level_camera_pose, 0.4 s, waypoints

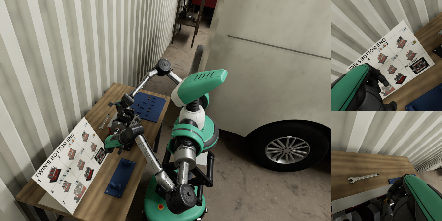R -182 936 1043, -1 100 -1, -48 1 88, 1, tips 16 35 106, 19 57 108, 7 45 63, -10 42 56, -22 42 51. L -140 829 645, 0 100 -1, 97 0 -24, 22, tips 15 -21 124, 15 -73 125, 6 -43 74, -10 -40 66, -21 -39 60. Base. Camera 1112, 9 63 77, 99 -14 0
R455734511499600499452501588001t500500500i500500500m500500500r500500500l500500500 L465707411500600499597500476022t500500500i500500500m500500500r500500500l500500500 B500500500

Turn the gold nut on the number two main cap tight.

R455734510500600500528500596000t503515492i503485491 Lm500500499
